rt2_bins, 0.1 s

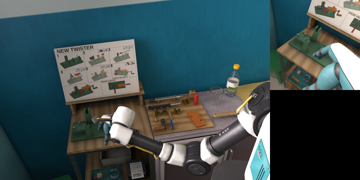R 594 -304 149, 32 14 -94, 52 -85 5, 82, tips 15 -2 125, 23 94 128, 7 96 125, -10 40 66, -21 39 59. Base. Camera 252 354 911, 21 -78 -59, -98 -21 -7

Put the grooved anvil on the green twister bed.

0 127 127 128 128 127 127 35 128 128 128 128 128 128 128 128 128 128 128 128 128 128 128 128 128 128
